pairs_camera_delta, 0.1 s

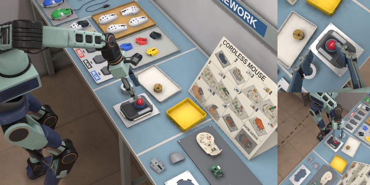R -13 -15 1651, 42 63 66, -8 74 -66, 66. Camera 1334, 0 -66 -75

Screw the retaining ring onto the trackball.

position x=-13 y=-18 z=+19 rotation rx=+0.5 ry=-8.0 rz=+3.0 grip=+10
